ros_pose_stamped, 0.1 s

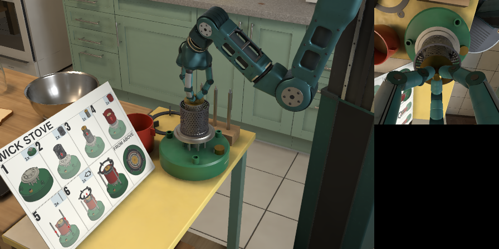R 215 -344 236, 0 0 -100, -2 100 0, 9, tips 0 -12 152, 11 6 152, -11 6 152. Base. Camera 903 501 817, -52 -67 -53, -78 62 -1
pose: {position: {x: 0.2152, y: -0.3437, z: 0.2357}, orientation: {x: -0.009, y: 1.000, z: -0.001, w: 0.002}}
gripper: {position: 0.0087}
thumb: {thumb_x: 0.0000, thumb_y: -0.0120, thumb_z: 0.1520}
index: {index_x: 0.0112, index_y: 0.0065, index_z: 0.1521}
middle: {middle_x: -0.0112, middle_y: 0.0065, middle_z: 0.1523}
base: {forward: 0.0000, left: 0.0000, turn_left: 0.000}

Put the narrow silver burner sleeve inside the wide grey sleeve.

pose: {position: {x: 0.2152, y: -0.3438, z: 0.2376}, orientation: {x: -0.009, y: 1.000, z: -0.001, w: 0.001}}
gripper: {position: 0.0101}
thumb: {thumb_x: 0.0000, thumb_y: -0.0124, thumb_z: 0.1516}
index: {index_x: 0.0122, index_y: 0.0075, index_z: 0.1521}
middle: {middle_x: -0.0122, middle_y: 0.0075, middle_z: 0.1523}
